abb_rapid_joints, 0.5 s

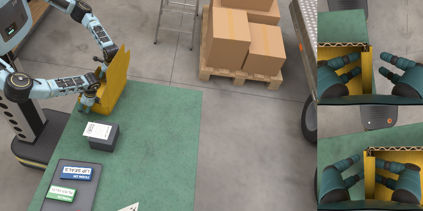R joints 70 24 -99 72 88 -77 -37, 453 -120 7, -24 -1 -97, 6 100 -2, 24, tips 19 -29 126, 19 11 106, -19 11 107, -19 -15 118. L joints 55 17 -73 64 61 -96 -50, 468 133 8, -25 15 -96, 8 99 13, 36, tips 19 26 111, 19 -27 111, -19 -27 111, -19 27 111. Torso joints 798. Base. Camera 945 -889 1135, -10 62 -78, 97 23 6
T_ROB_R: MoveAbsJ [69.5,24.1,-99.2,72.1,87.5,-77.0,-37.4], vmax, fine, tool0;
T_ROB_R: g_MoveTo 24.0;
T_ROB_R: Set_thumb [18.6,-28.7,125.9];
T_ROB_R: Set_index [18.6,11.5,106.5];
T_ROB_R: Set_middle [-18.6,11.3,107.1];
T_ROB_R: Set_ring [-18.6,-14.5,117.9];
T_ROB_L: MoveAbsJ [54.6,17.0,-72.7,63.5,61.3,-96.2,-49.6], vmax, fine, tool0;
T_ROB_L: g_MoveTo 36.4;
T_ROB_L: Set_thumb [18.6,26.1,110.5];
T_ROB_L: Set_index [18.6,-26.6,110.9];
T_ROB_L: Set_middle [-18.6,-26.6,111.0];
T_ROB_L: Set_ring [-18.6,26.5,110.9];
Set_torso [797.9];
Set_base [0.0,0.0,0.0];

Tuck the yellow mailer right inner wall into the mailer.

T_ROB_R: MoveAbsJ [70.5,24.3,-98.6,72.9,88.3,-79.2,-37.1], vmax, fine, tool0;
T_ROB_R: g_MoveTo 86.5;
T_ROB_R: Set_thumb [18.6,-63.6,130.3];
T_ROB_R: Set_index [18.6,42.4,130.5];
T_ROB_R: Set_middle [-18.6,42.5,130.0];
T_ROB_R: Set_ring [-18.6,-44.0,129.9];
T_ROB_L: MoveAbsJ [54.5,16.2,-73.0,61.6,61.6,-96.3,-50.4], vmax, fine, tool0;
T_ROB_L: g_MoveTo 37.0;
T_ROB_L: Set_thumb [18.6,26.2,110.6];
T_ROB_L: Set_index [18.6,-26.8,110.8];
T_ROB_L: Set_middle [-18.6,-27.0,111.8];
T_ROB_L: Set_ring [-18.6,26.2,111.1];
Set_base [-0.1,0.0,0.0];
